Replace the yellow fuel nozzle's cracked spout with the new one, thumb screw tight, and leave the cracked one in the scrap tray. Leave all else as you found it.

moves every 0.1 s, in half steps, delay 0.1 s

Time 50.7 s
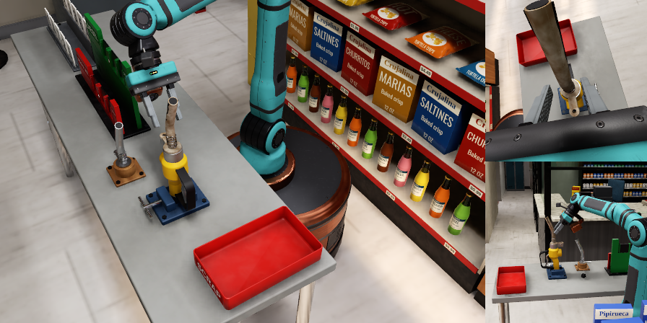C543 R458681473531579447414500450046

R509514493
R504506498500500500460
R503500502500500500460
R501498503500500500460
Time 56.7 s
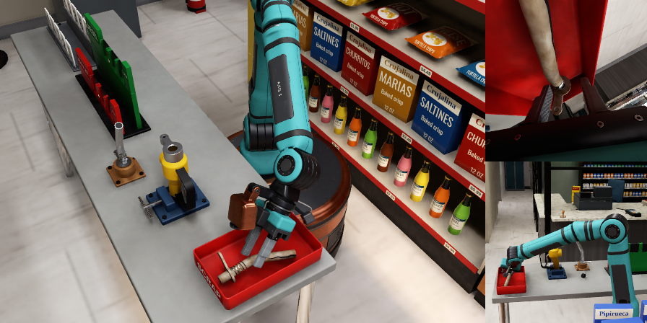C543 R504731419455572447548469418046

R474372529500508493500
R458376545499516486500
R440390563499526477500
R427404573500534469500
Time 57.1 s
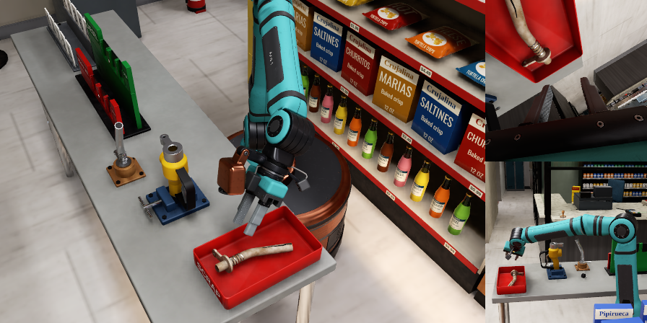C543 R497708426457576451537465414046

R420420581500538465500
R415432588500540464500
R411442594501540463500
R409450596502540462500
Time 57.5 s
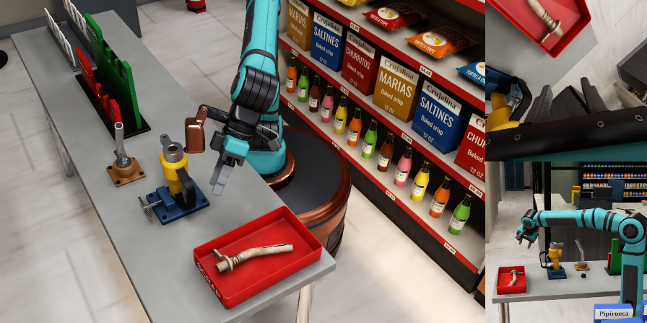C543 R480695442465585461505460408046

R409454595500540464500
R406462596501540464503
R404468599501540464500
R403474600502540463500
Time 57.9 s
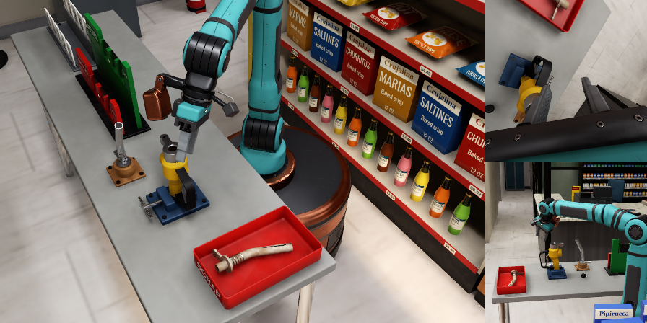C543 R462687460479592468472463412049

R403480598501540464500
R403486599502540464500
R403494599501540463500
R402502600503540463500
